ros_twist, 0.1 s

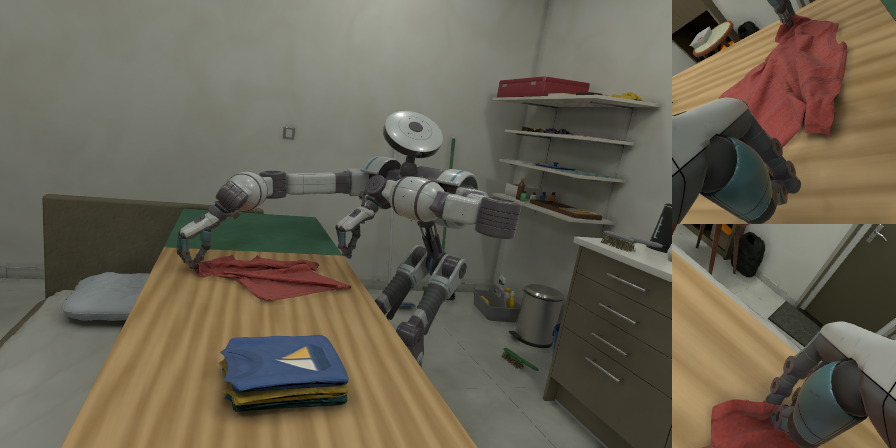R 1003 -248 31, 0 0 -100, 90 -43 0, 0, tips 23 51 152, 36 65 154, 6 64 152. L 553 35 83, -9 2 -100, -97 21 9, 0, tips 17 -59 147, 32 -57 153, 4 -65 155. Base. Camera 1806 1047 551, -74 -64 -22, -67 73 11

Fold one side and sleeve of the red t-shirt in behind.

right_twist: {linear: {x: 0.010, y: -0.002, z: -0.002}, angular: {x: 0.00, y: 0.00, z: 0.00}}
right_gripper: {position: 0.000}
right_thumb: {thumb_x: -0.020, thumb_y: -0.120, thumb_z: 0.050}
right_index: {index_x: 0.010, index_y: 0.080, index_z: 0.030}
right_middle: {middle_x: -0.003, middle_y: 0.066, middle_z: 0.027}
left_twist: {linear: {x: 0.017, y: 0.016, z: 0.000}, angular: {x: 0.00, y: 0.00, z: 0.00}}
left_gripper: {position: 0.003}
left_thumb: {thumb_x: -0.010, thumb_y: 0.051, thumb_z: 0.010}
left_index: {index_x: 0.010, index_y: -0.040, index_z: 0.020}
left_middle: {middle_x: 0.000, middle_y: -0.049, middle_z: 0.010}
cmd_vel: {linear: {x: 0.000, y: 0.000}, angular: {z: 0.00}}
